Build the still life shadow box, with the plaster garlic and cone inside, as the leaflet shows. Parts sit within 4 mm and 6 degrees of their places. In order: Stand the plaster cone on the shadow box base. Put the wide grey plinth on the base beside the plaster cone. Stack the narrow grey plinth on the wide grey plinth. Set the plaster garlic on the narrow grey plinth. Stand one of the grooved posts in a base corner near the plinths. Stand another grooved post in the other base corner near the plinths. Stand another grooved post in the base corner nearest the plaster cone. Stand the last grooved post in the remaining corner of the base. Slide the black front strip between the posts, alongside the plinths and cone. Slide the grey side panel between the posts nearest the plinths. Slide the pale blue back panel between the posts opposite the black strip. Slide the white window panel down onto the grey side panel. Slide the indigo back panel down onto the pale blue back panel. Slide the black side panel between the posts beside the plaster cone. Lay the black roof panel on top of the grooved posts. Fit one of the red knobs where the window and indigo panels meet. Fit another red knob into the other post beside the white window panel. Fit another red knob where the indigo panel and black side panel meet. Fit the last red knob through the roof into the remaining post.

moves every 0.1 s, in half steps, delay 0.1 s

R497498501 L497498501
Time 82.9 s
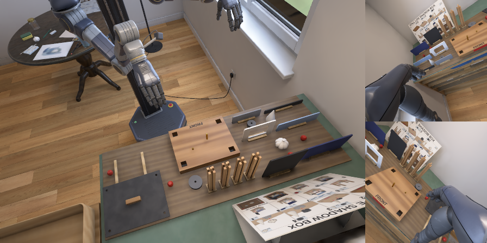C553 R457642387500600500547500412096t515488623i521606624m504606625r487607622l472604602e410648448 L533627475500600500453500588096t515512623i521394624m504394625r487393622l472396602e519626558

B502502499
B509507496
B518514491
B527521487
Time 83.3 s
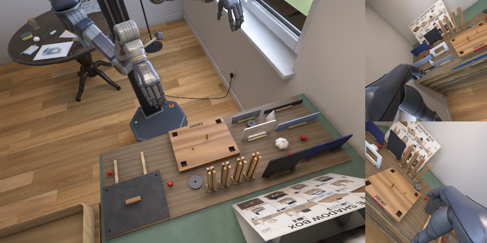C553 R458641386500600500546500411096t515488623i521606624m504606625r487607622l472604602e412648447 L535627473500600500454500589096t515512623i521394624m504394625r487393622l472396602e521626556

B535526484
B541531481
B546535479
B550538477
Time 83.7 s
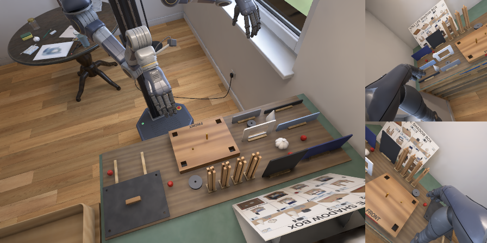C553 R470642373500600500542500409096t515488623i521606624m504606625r487607622l472604602e424648438 L551627457500600500459500591096t515512623i521394624m504394625r487393622l472396602e538626542

B552539476
B552539476
B550538477
B547535478
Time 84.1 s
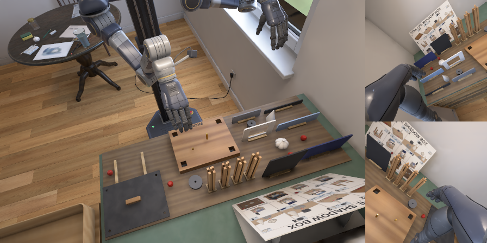C553 R485642356499600500535500406096t515488623i521606624m504606625r487607622l472604602e443648424 L572627433500600500465500594096t515512623i521394624m504394625r487393622l472396602e565626520

B543532480
B537528483
B529523486
B521516489
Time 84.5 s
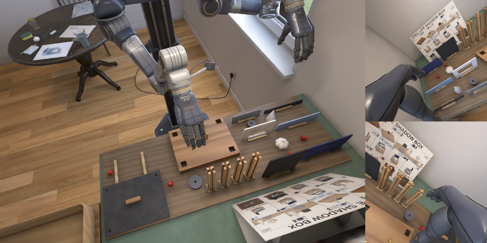C553 R495642341499600500529500404096t515488623i521606624m504606625r487607622l472604602e458648411 L587628413500600500471500596096t515512623i521394624m504394625r487393622l472396602e586626499

B513510494
hold
hold
R494498505
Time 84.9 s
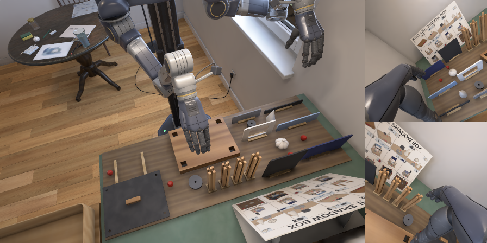C553 R497642337500600500528500404096t515488623i521606624m504606625r487607622l472604602e463648407 L590627408500600500472500596096t515512623i521394624m504394625r487393622l472396602e592626492

hold
hold
hold
hold
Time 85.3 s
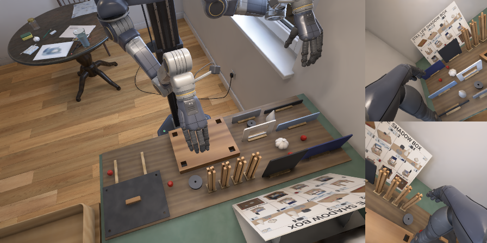C553 R497642338500600500528500404096t515488623i521606624m504606625r487607622l472604602e463648407 L590627408500600500472500596096t515512623i521394624m504394625r487393622l472396602e592626492

hold
hold
hold
hold
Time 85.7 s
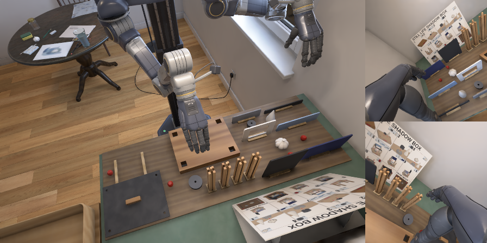C553 R497642338500600500528500404096t515488623i521606624m504606625r487607622l472604602e463648407 L590627408500600500472500596096t515512623i521394624m504394625r487393622l472396602e592626492

R497498497
R492492491498498499500
R488484486497496497500e485494481
R481478479495494496500e474492471
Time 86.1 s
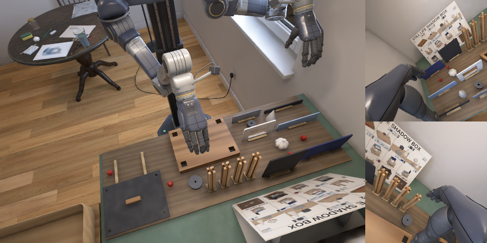C553 R497641336500600499529499404096t515488623i521606624m504606625r487607622l472604602e463647406 L590627408500600500472500596096t515512623i521394624m504394625r487393622l472396602e592626492

R474472471493492496500e467490464
R469468465493492496500e462486461
R462466461492490498500e453484456
R454464460490490497500e441482454
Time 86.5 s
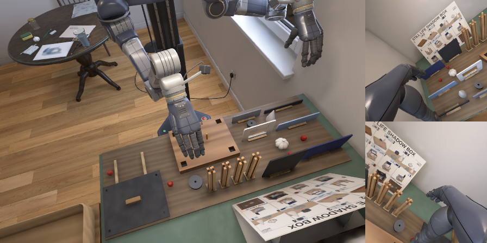C553 R491635329503600495534494406096t515488623i521606624m504606625r487607622l472604602e456645399 L590627408500600500472500596096t515512623i521394624m504394625r487393622l472396602e592626492

R446464460490490497500e430482455
R437464459490488499500e422478454
R429470461491488501500e413476458
R419474464493488502500e405474463
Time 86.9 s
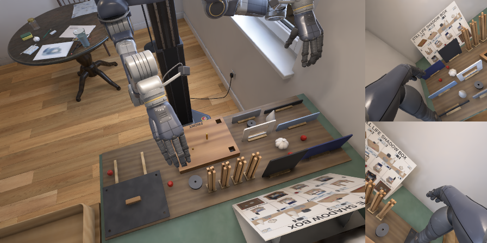C553 R479627319504599488542487410096t515488623i521606624m504606625r487607622l472604602e441641389 L590627408500600500472500596096t515512623i521394624m504394625r487393622l472396602e592626492

R412480468497488503500e400474472
R405484474499490504500e395470479
R401490481501492504500e392472491
R397498486501494504500e391472501
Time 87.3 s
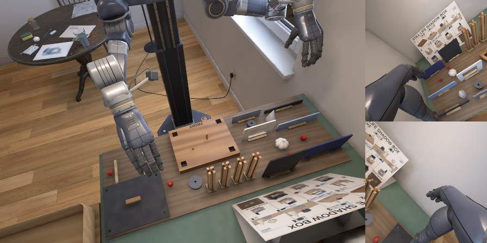C553 R460623312501599486550487414096t515488623i521606624m504606625r487607622l472604602e419635382 L590627408500600500472500596096t515512623i521394624m504394625r487393622l472396602e592626492

R395502494503494503500e392472510
R395506500508496502500e400472517
R398510505508498502500e409474523
R402512511508500501500e415474530
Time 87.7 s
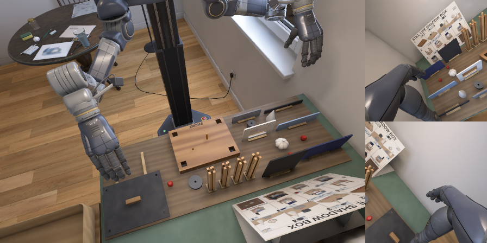C553 R437624311498599489553492416096t515488623i521606624m504606625r487607622l472604602e396629384 L590627408500600500472500596096t515512623i521394624m504394625r487393622l472396602e592626492

R407514515509502499500e425476533
R417514518509502499500e435478534
R427512519509502499500e444478532
R438510516507502498500e455482528
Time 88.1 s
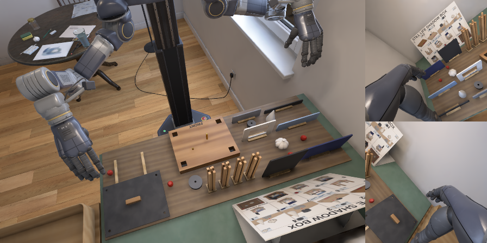C553 R418628314499600496553497415096t515488623i521606624m504606625r487607622l472604602e378624392 L589627408500600500472500596096t515512623i521394624m504394625r487393622l472396602e592626492

R452508514505502497500e467488523
R465504512504502499500e478490516
R478502510503502499500e486494510
hold
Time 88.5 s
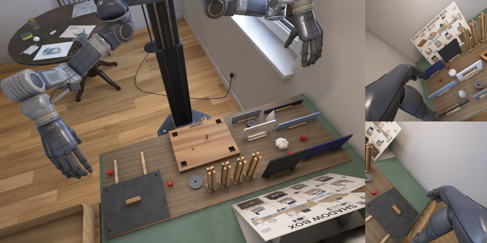C553 R408629317500600500551500414096t515488623i521606624m504606625r487607622l472604602e370621397 L589627408500600500472500596096t515512623i521394624m504394625r487393622l472396602e592626492

hold
R499500502
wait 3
R499498504
R498496506
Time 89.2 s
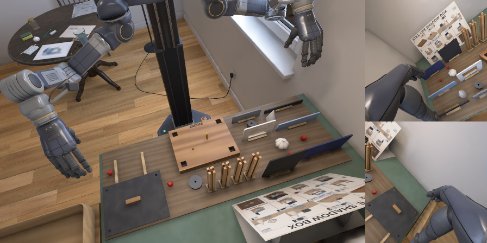C553 R408630317500600500551500414096t515488623i521606624m504606625r487607622l472604602e369621398 L589627408500600500472500596096t515512623i521394624m504394625r487393622l472396602e592626492

hold
hold
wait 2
Lr500504501
Li501500500m501500500r500524499l501512505
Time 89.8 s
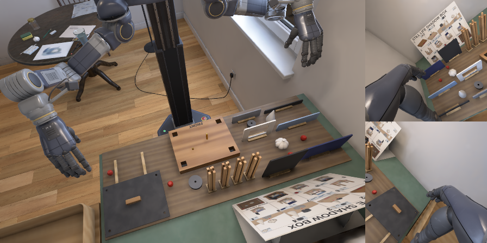C553 R408629317500600500551500414096t515488623i521606624m504606625r487607622l472604602e369621398 L589627408500600500472500596096t515512623i521394624m504394625r487393622l472396602e592626492

Li502500500m502500500r501558481l504543504
Lr502560455l507563481
Li502500500r503540449l506551456
Ll503524456
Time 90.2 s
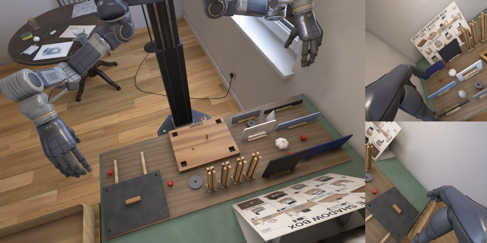C553 R408629317500600500551500414096t515488623i521606624m504606625r487607622l472604602e369621398 L589627408500600500472500596096t515512623i523394624m506394625r489456592l477451598e592626492

Ll500502474
Ll500500494
R501498509500498500500 L497504501500502500500t500495501i500509501m500506500r500499496l500499497
R509498532500494494500 L497520497500512500500t500488501i500515501m500512500
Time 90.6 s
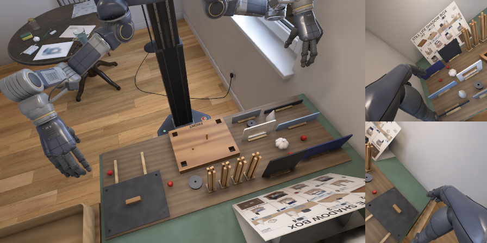C553 R408629317500600500551500414096t515488623i521606624m504606625r487607622l472604602e369621398 L589627408500600500472500596096t515512623i524395624m506394625r490461569l478462562e592626492

R518498556498488487500 L494536492500520500500i500514500m500512500
R526504577495484482500 L493552489500528500500t500487500i500511500m500512500
R530512591494482479500e484564550 L491562489500532500500t500487500i500510500m500512500
R532516596494480479500e489566555 L491566489498534499500t500488500i500506500m500512500
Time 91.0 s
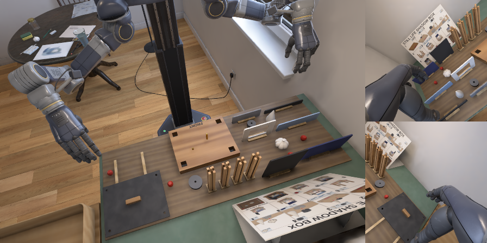C553 R413630330511599498559492419096t515488623i521606624m504606625r487607622l472604602e366629404 L588637406500600501489499599072t515498624i524412625m506409625r490460566l478461560e590632492

R533516594497480478500 L492568487498534499500t500494500i500505500m500505500
R533516594497478478500 L493568487500534500500t500499500i500501500
R533518594497478478500 L492568487500534500500t500491500i500506500m500504500r500500499l501500498e485530495
R532518592496480480500 L492566487500534500500t500499500i500501500m500501500r499500500l501500500e487526496
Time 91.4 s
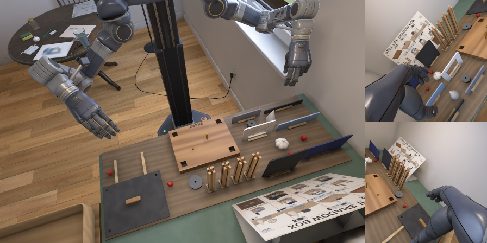C553 R421634351527596496568478430096t515488623i521606624m504606625r487607622l472604602e366644416 L587652403500600501515499599057t515489624i524418625m506416625r490460566l478461560e586642492

R528516582496482480500 L493566489500534500500t500490499i500505499m500506499r500500499l501500499e486526491
R522516564497484484500 L491568489498536499500t500503500i500498500m501500500r500500501l500500501e487524488
R514516542499490489500 L492568487498536499500
R506510521502494494500 L492566487500534500500
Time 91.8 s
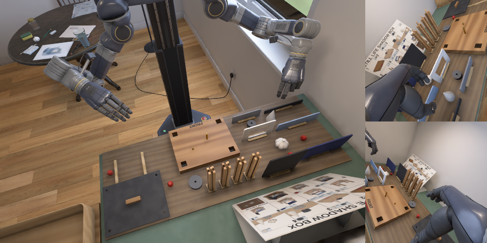C553 R427637367539592497572467440096t515488623i521606624m504606625r487607622l472604602e371658427 L585667400500600500541500591048t515484624i524421625m506420625r490460566l479461559e583647490

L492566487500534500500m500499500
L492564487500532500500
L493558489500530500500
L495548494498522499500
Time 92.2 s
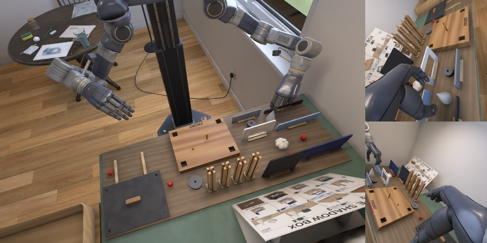C553 R427638368541591498573466440096t515488623i521606624m504606625r487607622l472604602e372660429 L583682396500600501563500578054t515487624i524419625m507419625r490460566l479461560e581651485

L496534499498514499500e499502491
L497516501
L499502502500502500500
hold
